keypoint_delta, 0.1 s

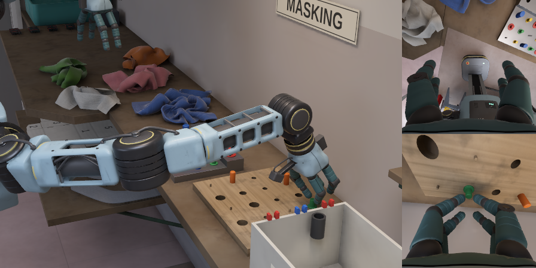R 253 614 1103, 37 90 23, -52 0 85, 13, tips 19 -14 131, 19 15 131, -19 15 131, -19 -15 131. L -279 395 1554, 0 100 0, 67 0 -74, 112, tips 19 66 131, 19 -66 131, -19 -66 131, -19 66 131. Base. Camera 667, 0 40 92, 100 0 0

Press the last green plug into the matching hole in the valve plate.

R500509499494499509504499493t500506500i500495500m500495500r500505500 L500500500 B500500500
